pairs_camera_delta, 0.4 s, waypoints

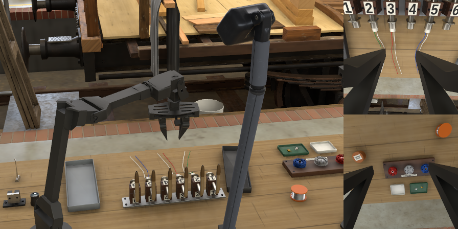R 579 -48 1640, 0 91 41, -99 6 -14, 66. L 4 64 1647, -3 81 59, -99 6 -13, 36. Camera 981, 1 -90 -43

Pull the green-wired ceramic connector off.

R: position x=+0 y=+0 z=+0 | L: position x=+68 y=+103 z=+99 rotation rx=+4.7 ry=-1.7 rz=-0.4
